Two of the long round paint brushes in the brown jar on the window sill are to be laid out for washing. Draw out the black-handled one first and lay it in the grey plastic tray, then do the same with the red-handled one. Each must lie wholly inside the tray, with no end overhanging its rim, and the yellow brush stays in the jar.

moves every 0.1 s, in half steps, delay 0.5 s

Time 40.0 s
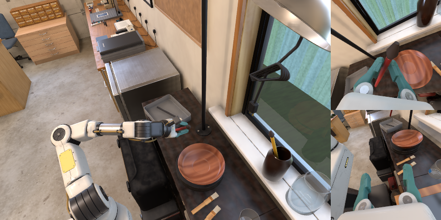C545 R494686284479545587596494526072e465602210 L499665390576552539500560420010e383644371

L444572621513494530500e598488522
L450570621512494532500e615502529
L454570622511494536500e625520533
L464568620510492538500e635538534
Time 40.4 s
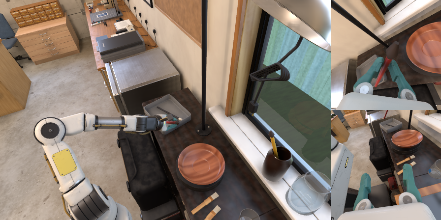C545 R495686284479545587596494526072e465602210 L486681412566559546491567426010e389616355

L471570615507492541500
L484564597505492539500
L492554576504494535500
L502538549503496527500
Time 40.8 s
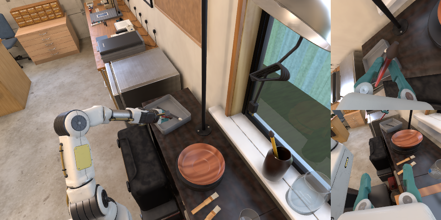C545 R494686284479545587596494526072e465602210 L476696437552567553480570431010e407613359

L503526530503498518500
L504516511502498510500
L502508501
hold
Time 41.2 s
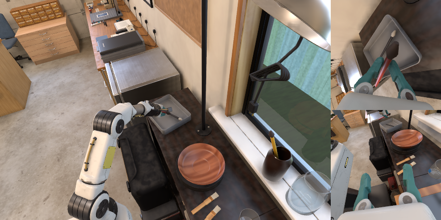C545 R495686284479545587596494526072e465602210 L471710459532576556465565432010e433625366

L500498497
hold
hold
hold
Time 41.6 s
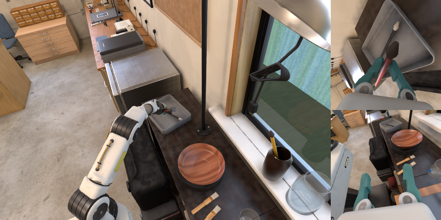C545 R495686284479545587596494526072e465602210 L471715465522579558459561432010e444636368

L498496496
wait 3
L502504501504506501500
L505510504507512501500
L508516507514522499500
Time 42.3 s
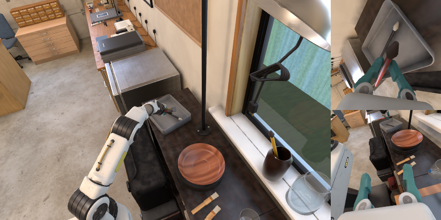C545 R495686284479545587596494526072e465602210 L471715465522579558459561432010e445636368

L508520509518528500500
L505534512509514508500
L504548517495494517500
L507554517484478518500
L505554512482472514500
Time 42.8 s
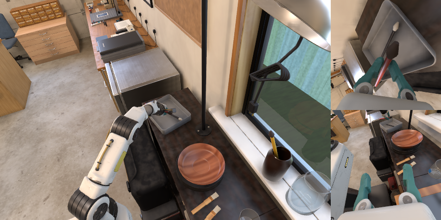C545 R495686284479545587596494526072e465602210 L472715465523578558457562434010e444637369

L502552504488480508500
L498548499
L498542496499498502500
L500536497
